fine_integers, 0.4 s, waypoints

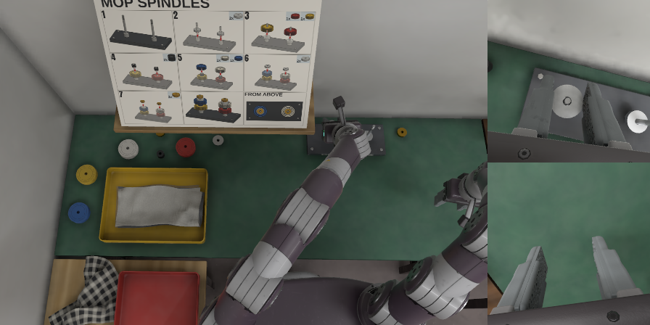R 318 -419 131, -1 0 -100, 26 96 0, 49. L 575 -143 125, 61 0 -79, -1 -100 -1, 32. Base. Camera 79 144 1287, 32 -2 -95, -8 -100 -1
31837,-41946,13143,-4172,-31067,-29,4931,57522,-14301,12531,-29712,134,-10057,3203,0,0,0

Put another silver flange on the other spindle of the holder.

31829,-41942,13146,-4172,-31065,-33,4931,57538,-14287,11428,-29709,150,-10066,2217,4,-8,-1
